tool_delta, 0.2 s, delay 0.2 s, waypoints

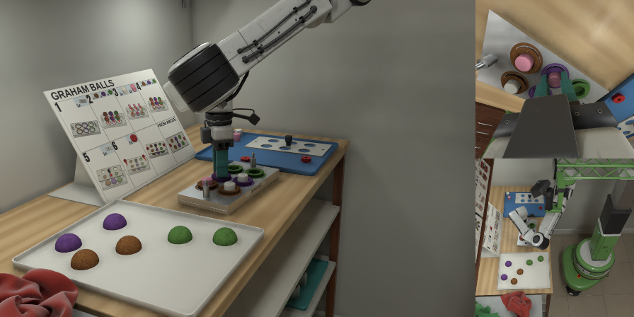R -47 399 1084, 0 100 0, -26 0 97, 25. Base. Camera 448, 0 32 95, 100 1 0

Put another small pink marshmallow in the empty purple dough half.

R499500501500500499512 B500500500
